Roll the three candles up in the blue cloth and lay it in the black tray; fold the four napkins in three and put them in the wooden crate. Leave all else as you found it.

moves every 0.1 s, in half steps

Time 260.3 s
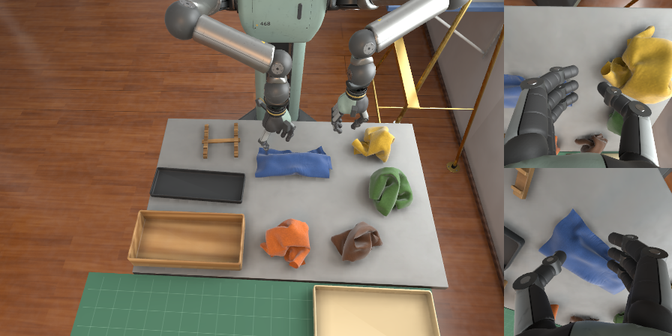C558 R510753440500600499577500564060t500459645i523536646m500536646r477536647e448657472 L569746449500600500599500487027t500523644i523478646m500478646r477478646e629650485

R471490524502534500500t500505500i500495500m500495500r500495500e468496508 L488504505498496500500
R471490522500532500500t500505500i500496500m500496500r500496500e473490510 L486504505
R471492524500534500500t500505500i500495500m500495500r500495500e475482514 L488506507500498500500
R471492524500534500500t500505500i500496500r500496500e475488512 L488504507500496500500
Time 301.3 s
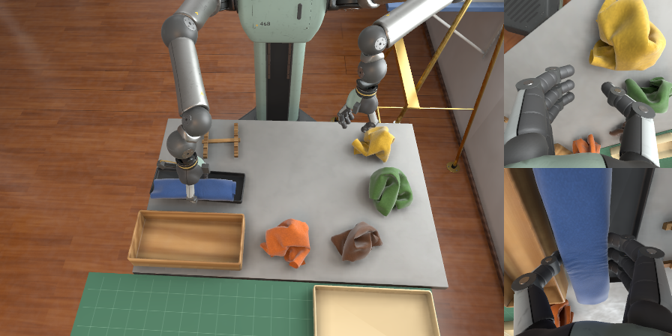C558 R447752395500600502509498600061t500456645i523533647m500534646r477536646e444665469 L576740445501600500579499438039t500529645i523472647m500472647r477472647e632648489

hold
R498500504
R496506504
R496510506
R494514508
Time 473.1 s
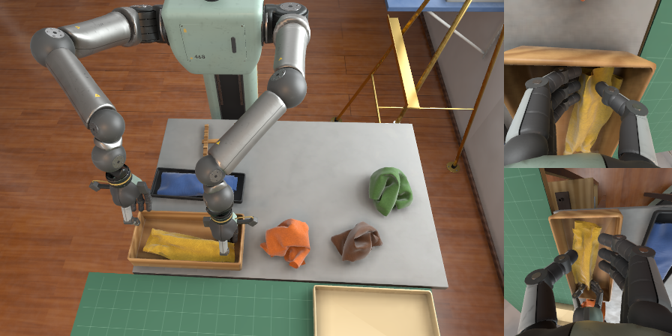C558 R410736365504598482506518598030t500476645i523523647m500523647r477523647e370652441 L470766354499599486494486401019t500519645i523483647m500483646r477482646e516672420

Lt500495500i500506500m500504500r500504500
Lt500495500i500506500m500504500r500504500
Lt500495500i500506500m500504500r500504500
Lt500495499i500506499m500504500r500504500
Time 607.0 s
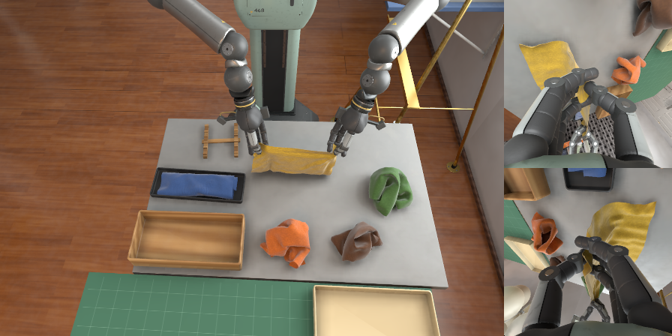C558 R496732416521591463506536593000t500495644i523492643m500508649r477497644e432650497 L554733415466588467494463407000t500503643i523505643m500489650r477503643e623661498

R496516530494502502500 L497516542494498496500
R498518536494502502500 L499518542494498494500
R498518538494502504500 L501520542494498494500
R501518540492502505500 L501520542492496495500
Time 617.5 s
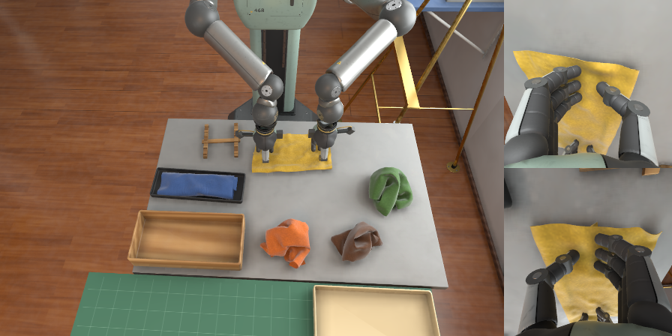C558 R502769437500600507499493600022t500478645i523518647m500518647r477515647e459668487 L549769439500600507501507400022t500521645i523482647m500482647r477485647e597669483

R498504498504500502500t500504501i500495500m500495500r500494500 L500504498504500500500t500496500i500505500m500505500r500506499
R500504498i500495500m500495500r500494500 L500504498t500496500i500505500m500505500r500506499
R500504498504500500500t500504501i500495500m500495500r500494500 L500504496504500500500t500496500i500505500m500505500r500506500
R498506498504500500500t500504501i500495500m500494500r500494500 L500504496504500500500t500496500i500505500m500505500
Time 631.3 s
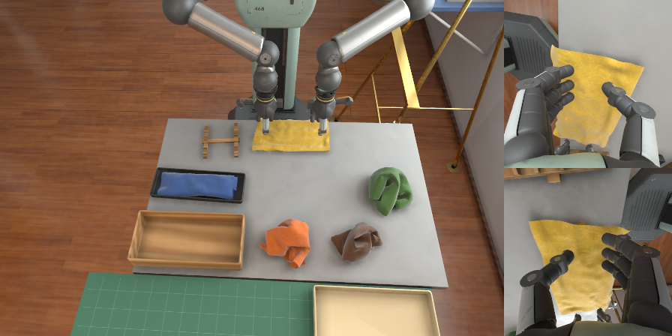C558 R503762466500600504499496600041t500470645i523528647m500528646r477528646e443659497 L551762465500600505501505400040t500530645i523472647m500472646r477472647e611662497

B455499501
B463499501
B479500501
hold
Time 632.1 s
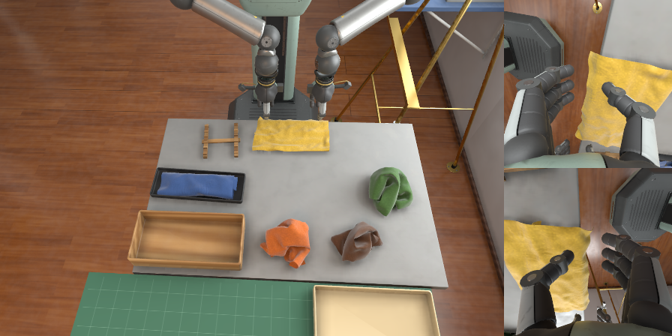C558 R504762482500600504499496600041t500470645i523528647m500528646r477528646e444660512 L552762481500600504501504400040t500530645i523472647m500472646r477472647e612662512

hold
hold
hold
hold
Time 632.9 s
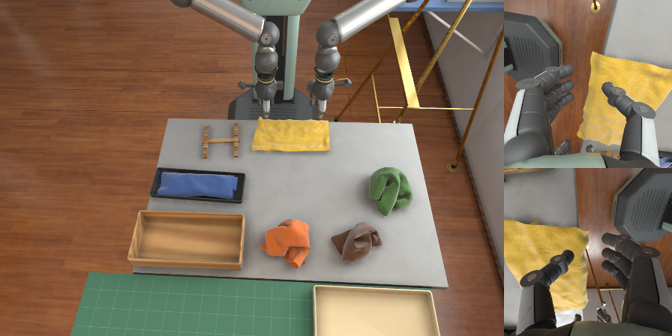C558 R504761483500600500500500600041t500470645i523528647m500528646r477528646e443659513 L552761482500600501500501400040t500530645i523472647m500472646r477472647e613662513

R497504512480502497500m500501500 L507502510480504503500t500501500i500499500r500499500
R495504514478502499500 L507504512478504503500
R495506514476502499500t500499500i500501500m500502500r500501500 L509506512476504503500t500502500i500498500m500499500r500498500
R495506514474504498500 L509506512474504504500
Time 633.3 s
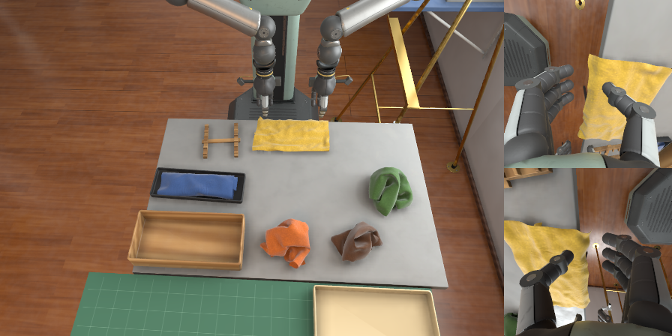C558 R503763485501599484501516599042t500469645i523529647m500529647r477529646e439659514 L554763484497599485498485401042t500531645i523471647m500471646r477471647e620663517

R493506514474504498500t500499500i500502500r500502500 L509506513474504504500m500498500
R493506514474502498500t500499500 L509506513474506502500r500499500
R495508512474502498500t500499500m500501500 L507506512474506502500t500501500r500499500
R495510510474502498500t500499500 L504510508474504504500
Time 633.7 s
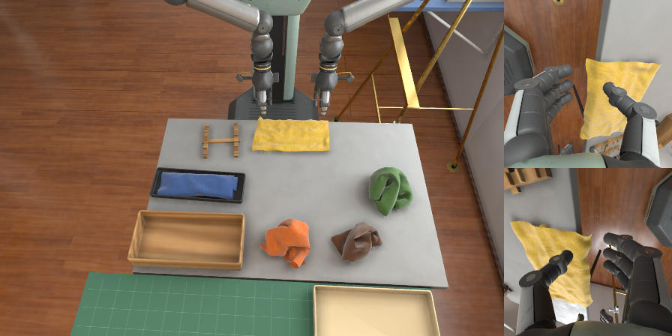C558 R502764487502594465504535594044t500468645i523531647m500530647r477531646e438659514 L556764485494594466495466406045t500532645i523470647m500469646r477470647e626666520

R496512508476502499500 L504512508474502504500
R498514506474502500500 L504514504474502502500
R496516502474500502500e541510490 L500516502474502502500e500522494
R498518500474500502500e547512489 L500520500474500502500e498526492
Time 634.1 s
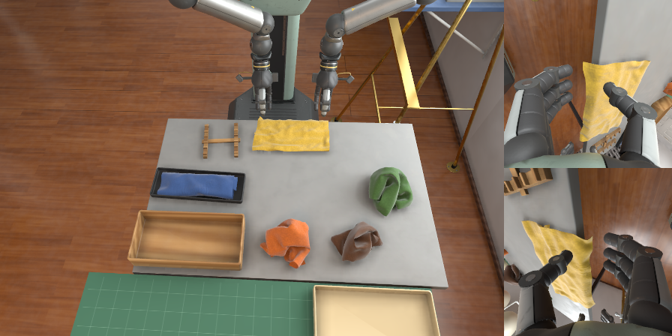C558 R502767487502585448505552585045t500468645i523531647m500531647r477531646e444661512 L556767485491585449495448415045t500532645i523470647m500469646r477469647e628671520

R498520498474500502500 L498520498472500502500
R498518498476500501500 L498518500476500501500e506548496
R500516498478500501500 L498516500478500501500e516560503
R500512500482500501500e554516495 L498512500482500501500
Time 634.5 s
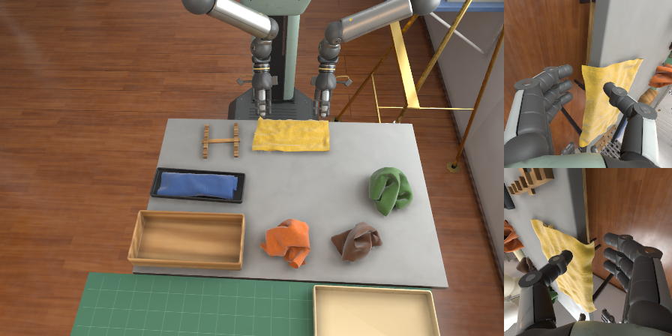C558 R502771486501575433504566575045t500468645i523531647m500531647r477531646e456665510 L556771484490575434496434425045t500532645i523470647m500469646r477469647e629680519

R498508500488500501500e548506501 L500508500488500501500
R496502500492500500500 L498502502494500500500
R498500502
L496498502
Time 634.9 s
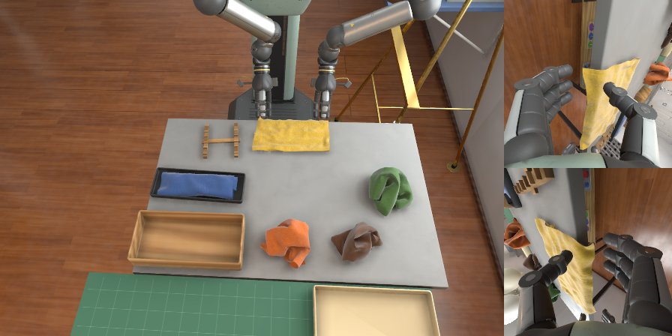C558 R502772486501570429504571570045t500468645i523531647m500531647r477531646e462665510 L556772484490571430496429429045t500532645i523470647m500469646r477469647e630684520

hold
hold
R498500498 L500500498
R498502494t500499500 L498502494498500498500t500501500i500499500r500499500
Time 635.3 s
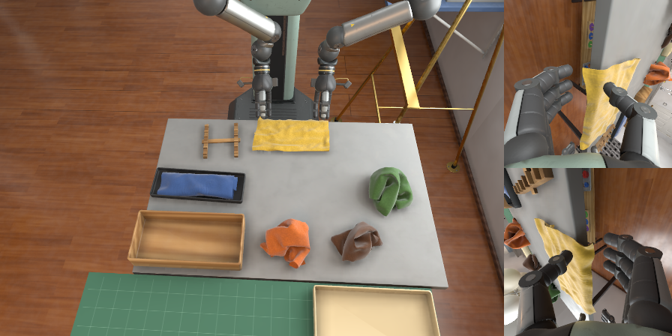C558 R502772486501570429504571570045t500468645i523531647m500531647r477531646e462666510 L556773484490571430496429429045t500532645i523470647m500469646r477469647e631684520

R497506490502500500500 L497504490
R495508484 L497504488
R497506480 L499504484500502500500
R497504480 L499504480
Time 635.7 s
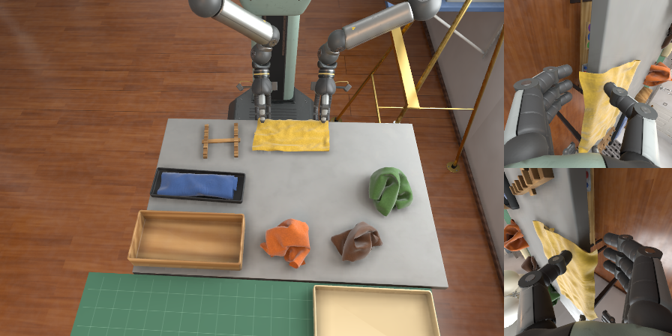C558 R501774482501571430504570571046t500467645i523531647m500531647r477531646e458667509 L556774480490570430495429430046t500533645i523469647m500469646r477469647e632685521

R497500480 L497500478
R497498480t500501500i500499500m500499500r500499500 L495496478t500498500i500502500m500501500r500502500
R497494484t500502500 L495492486t500497500
R498490494t500507499i500496500m500496500r500497500 L498488494t500493499i500504499m500503500r500504500
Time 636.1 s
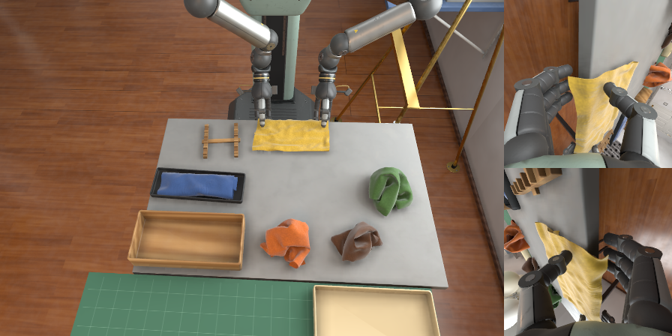C558 R501774477501571430504570571045t500468645i523530647m500530647r477530646e455667509 L556774476490570430495429430044t500532645i523470647m500470646r477470647e632685522

R498486502502500500500t500502500i500497500m500497500 L500486502t500498500i500503500
R500486506t500504500i500495500m500495500r500496500 L498486506502500500500t500496500i500505500m500505500r500505500
R500486506t500504500i500495500m500495500r500496500 L498484506t500496500i500505500m500505500r500505500
R498486506502500500500i500495500m500495500r500496500 L498484506502500500500i500505500m500505500r500505500
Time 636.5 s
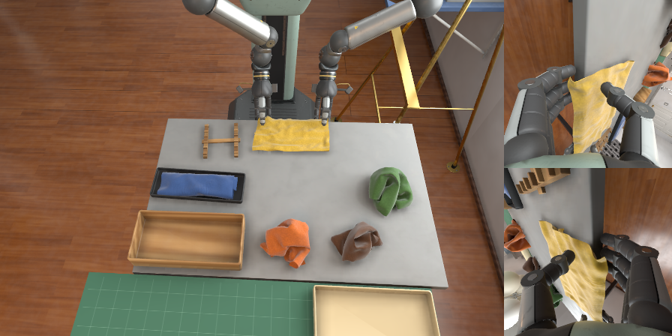C558 R501772478501572430504570572036t500472644i523526647m500525646r477526646e454664510 L556771476490571430495430429035t500527645i523475647m500474646r477475647e632683522

R498486508t500504500i500495500m500495500r500496500 L498486506502498500500t500496500i500505500m500505500r500505500
R498486508504500498500t500504500i500495500m500495500r500496500 L498488508504498500500t500496500i500505500m500505500r500505500
R498488508i500495500m500495500r500496500 L498488508504500498500t500496500i500505500m500505500r500505500
R498490506504500500500t500504500i500495500m500495500r500496500 L496488506504500498500t500496500i500504500m500505500r500505500
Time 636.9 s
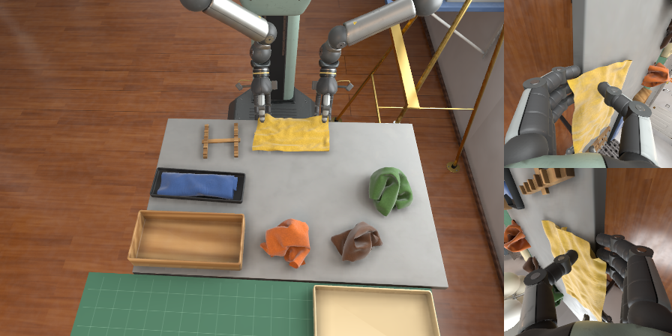C558 R501769479501573432505568573026t500476644i523520647m500520646r477522646e452662511 L556769478491573432495431427025t500523645i523481647m500480646r477480647e631680521

R500492506m500497500r500496500 L496492504t500496500i500503500r500503500
R500494504t500504500r500496500 L498494504502500500500t500499500i500501500m500501500r500501500
Rt500500501r500501500 Lt500495499i500504499m500502499r500503499
Rt500504499i500497499m500497499r500499500 Lt500500501i500501500m500501500r500501500
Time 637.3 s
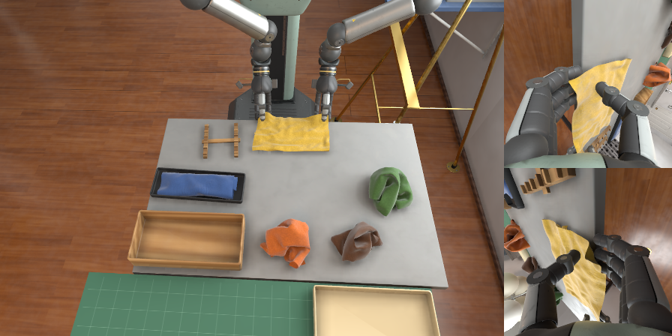C558 R501768480501574433504567574020t500480645i523517647m500517646r477518646e452661511 L556768478491574433495433426019t500520644i523484647m500483646r477483646e630679520

Rt500500501i500499500m500499500 Lt500499500i500501500
Rt500502500i500499500r500499500 Lt500494498i500503499m500503499r500503499
Rt500507498i500496499m500497499r500497499 Lt500499500i500501500m500499500r500501500
Rt500501500i500499500m500500501r500501500 Li500499500m500499500r500499500
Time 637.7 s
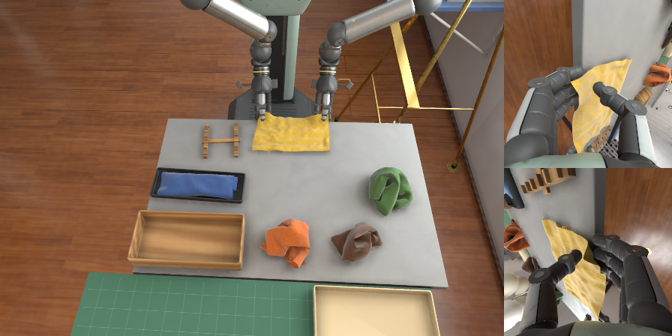C558 R501768480501574433504567574014t500483644i523514646m500515646r477517646e452661511 L556768478491574433495433426015t500517644i523486646m500484646r477485646e630679520

Rr500500501 Li500500501m500499501r500500501
Rt500501501m500497501r500497501 Lt500498501i500503501m500503501r500503501
R500500504t500503501m500494500 L498498504t500496500i500505500r500505500
Rt500504500i500501500m500494499r500495499 L498500504t500496500i500506500m500505500r500506500
R500500504t500505500m500494499r500494500 L498500504t500495500i500506500m500506500r500506500
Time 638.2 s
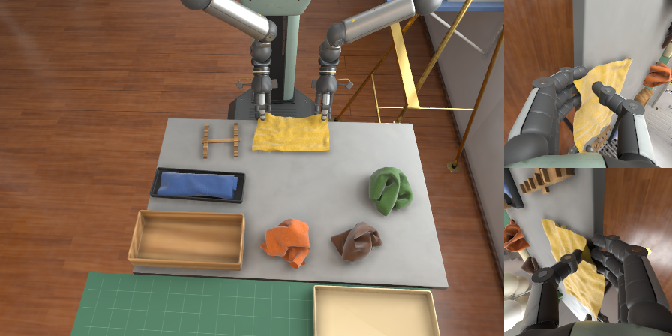C558 R501768480501574433504567574008t500486645i523515646m500511647r477514646e452661511 L556768478491574433495433426009t500514645i523490647m500487647r477490647e630679520

R500500504t500505500m500499499 L498500504i500505500m500506500r500505500
Rt500505500m500501500r500495500 L498500506t500496501i500506500m500506500r500506500
R500500504t500505500r500495500 Lt500495500i500506499m500506499r500506499
R500500504t500505500r500495500 L498500504t500495500i500506500m500506500r500506500
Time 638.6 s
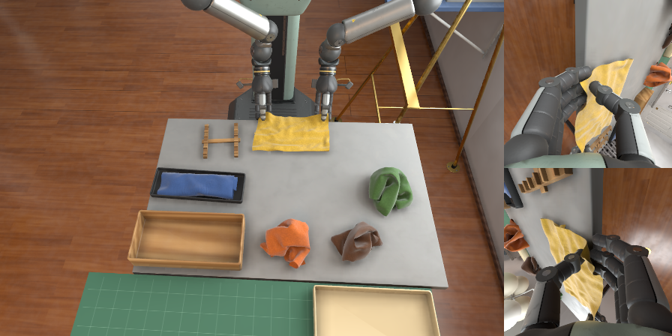C558 R502769480501574433504567574002t500491645i523515646m500510646r477508647e453661511 L556769479491574433495433426000t500510645i523497647m500493647r477496647e630680520

Rt500505500r500495500 Lt500494500m500506500r500505500
R500500502t500505500r500494500 Lt500493499m500507499
Rt500505500r500494500 Lt500496498i500502499m500505498r500502499
Rt500504498i500498500m500497499r500498499 Lt500489495i500505498m500509496r500505498
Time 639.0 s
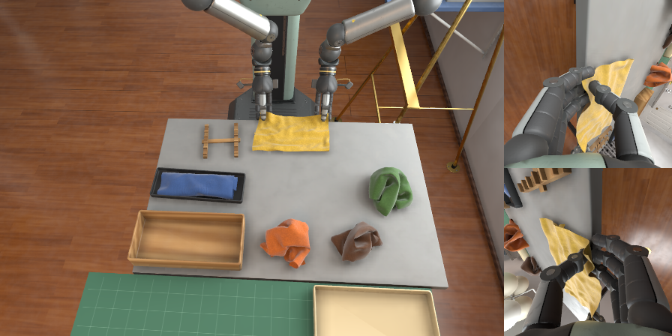C558 R502769480501574433504567574000t500495646i523515646m500512647r477501647e453662511 L556769479491574433495433426000t500510646i523500647m500493649r477500646e630680520

Rt500510494i500494498m500492497r500495497 Lt500483491i500507496m500512494r500507496
Rt500516491i500491497m500488496r500493496 Lt500480490i500508496m500514494r500508496
Lr500505497
hold
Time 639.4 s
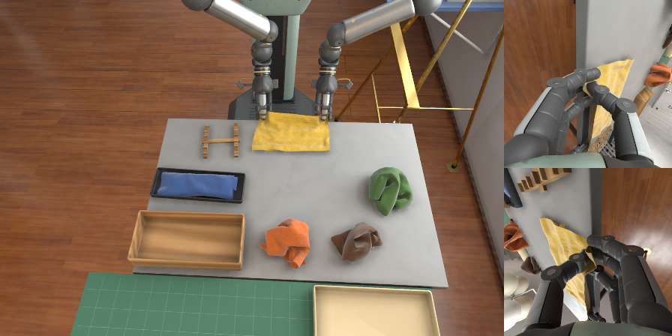C558 R502769480501574433504567574000t500498644i523507644m500513647r477496644e453662511 L556769479491574433495433426000t500506645i523508643m500491649r477507643e630680520

Li500501500r500501500
Lt500484491
Ri500499500
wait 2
R498488502504500498500 L500488502502500502500t500485492
R496478500506500498500e477476509 L500478500506502504500
R496466498508498498500e465468514 L500468500508504506500
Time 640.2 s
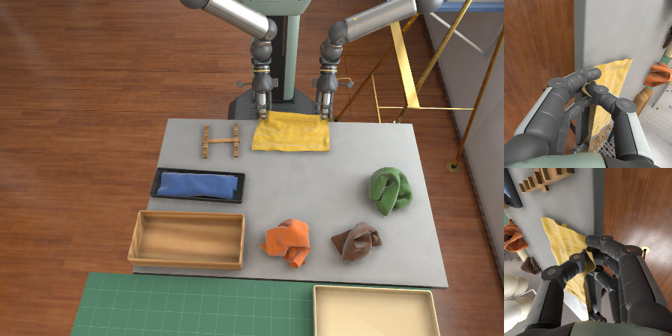C558 R502767480502576435505565576000t500498644i523506644m500513647r477496643e451659512 L556767479489575435495434425000t500505645i523508643m500490649r477507643e632678522

R496458500512496495500 L500458500512506507500
R496450498514496493500 L500452498514506507500
R496444496514498493500 L500448496515506509500
R496444498516498493500 L500446496517506509500
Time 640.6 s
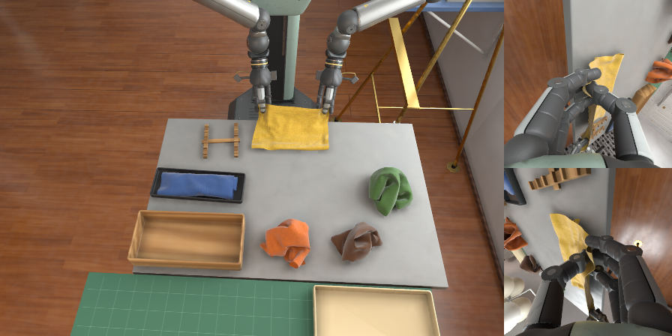C558 R501757479506581442505558582000t500498644i523506644m500513647r477496644e439652516 L556758478482580443495442419000t500505645i523508643m500490649r477507643e639674529

R496442500516496493500 L502444498517506509500e520472531
R496442500514496493500 L500442502514504507500
R496444502512498495500 L500442504512504507500
R496446504512498495500 L500444506512504505500
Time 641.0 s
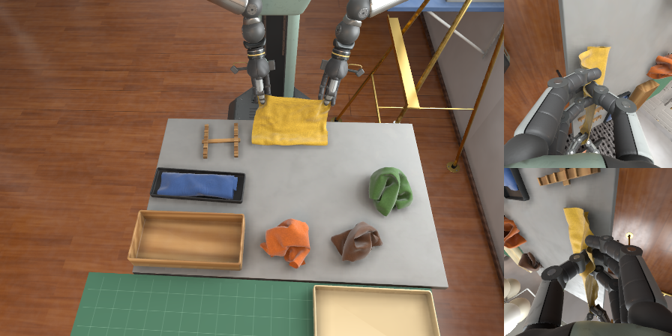C558 R501746479511586450506549587000t500498644i523506644m500513647r477496644e429646522 L557747478476585452495450414000t500505645i523508643m500490649r477507644e643668536

R498444504512498495500e474476528 L502444504512502505500
R498444506512498495500e478476527 L500444504512502505500
R498444506512498495500e477480523 L500442506512504505500
R498444506512498493500e479484521 L498442506512504507500
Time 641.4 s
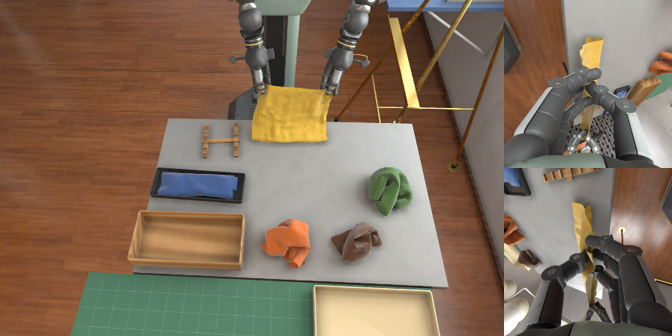C558 R501733480515590459506540591000t500498644i523506644m500513647r477496644e424641528 L557734479471588462494459409000t500505645i523508643m500490649r477507644e644664539

R496446506512498493500 L498444508512502507500
R497448512512498495500 L501448514512502505500
R499450520512500495500 L501450520512502505500
R500454528512500495500 L502454528512502505500
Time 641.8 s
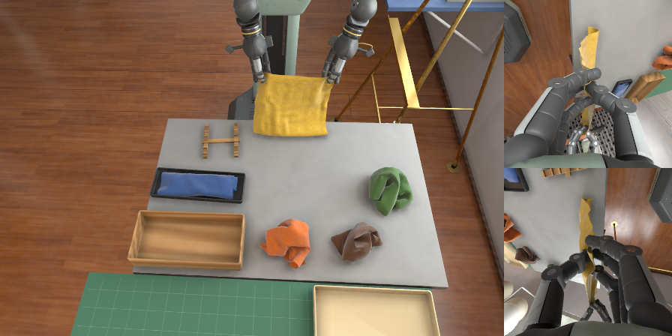C558 R501722483519593468506532595000t500498644i523506644m500513647r477496644e420638533 L557722482466589471494467406000t500505645i523508643m500490649r477507644e644661542

R500456532512500495500 L502458534514502505500
R500460532512498495500 L502460532512502503500e501484512
R500466530512498497500 L500464530510502503500e501484512
R499474524510500497500 L499472524510502503500
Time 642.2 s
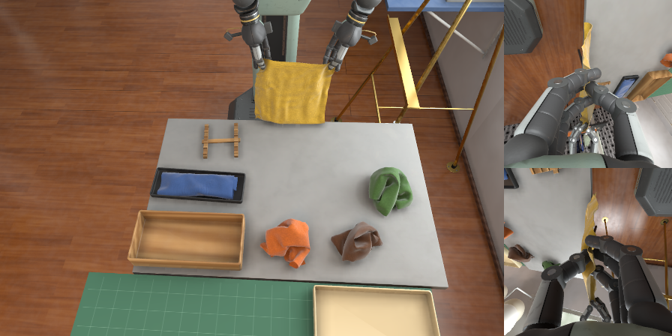C558 R501713490523594476506523597000t500498644i523506644m500513647r477496644e417635537 L558714489463591479494476403000t500505645i523508643m500490649r477507644e645658545

R499480518506500498500 L501480518
R499490510 L501490510504500502500
L498496504
hold
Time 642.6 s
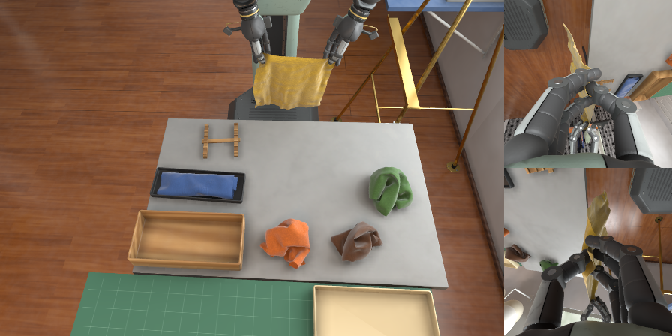C558 R501711492523595478506521598000t500498644i523506644m500513647r477496644e416635538 L558712491462591483494479402000t500505645i523508643m500490649r477507644e646658546

hold
hold
hold
hold
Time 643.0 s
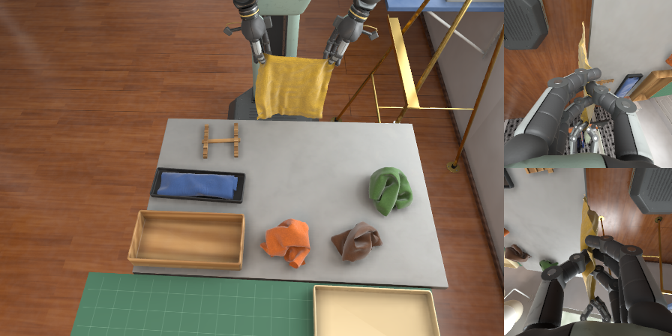C558 R502711492523595479506521598000t500498644i523506644m500513647r477496644e416635538 L558712491462591483494479402000t500505645i523508643m500490649r477507644e646658546

hold
hold
hold
hold
